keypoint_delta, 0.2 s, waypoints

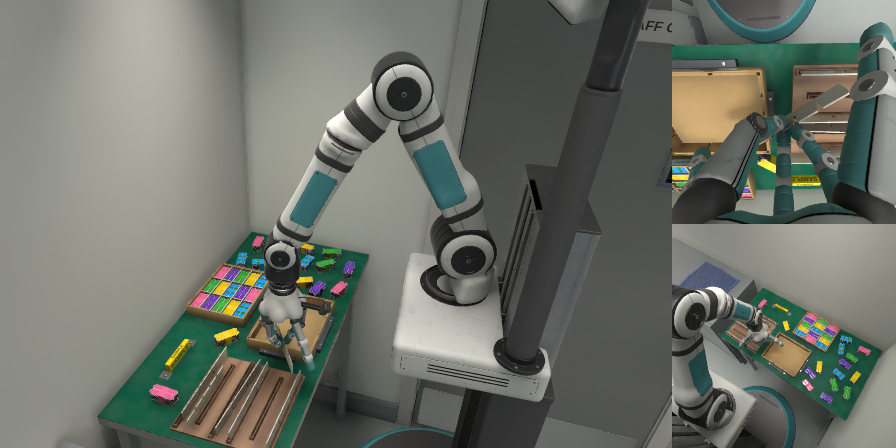R -86 836 878, 0 100 -1, -94 -1 -33, 3, tips 0 -7 146, 107 -35 134, 7 8 147, -7 8 147, -105 -34 135. Base. Camera 917, 2 51 86, 100 -4 0

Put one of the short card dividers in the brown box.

R508500556493501504506501497t500502499i499500500m497497498r503497498l499500500 B500500500
